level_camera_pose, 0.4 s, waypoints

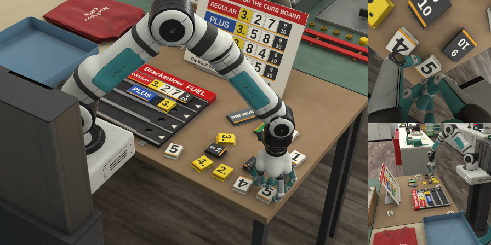R 245 1249 1236, -1 100 1, 79 2 -61, 59, tips 0 -43 147, -20 7 93, 20 29 147, -21 28 147, 13 4 121. Base. Camera 1280, 0 63 78, 100 0 0
R561812559499600501579502439059t500500500i500500500m500500500r500500500l500500500 B500500500

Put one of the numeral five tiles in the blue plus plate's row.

R561816559499600501579502439059i500500501m500501500r500501500l502500498
